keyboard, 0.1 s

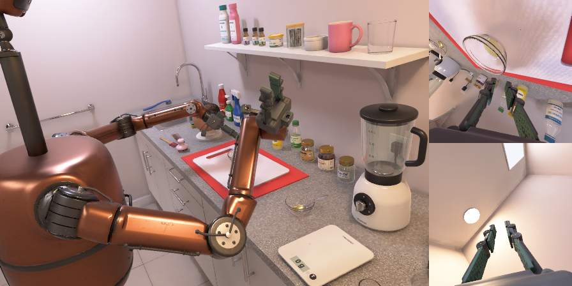R 103 180 706, -13 -67 -74, -62 63 -47, 26. L 49 595 1415, 75 59 -30, 14 30 94, 26. Camera 702, -5 39 92, 99 14 0

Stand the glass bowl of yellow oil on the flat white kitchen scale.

R> a26 r2 w21 k9 e2 l6
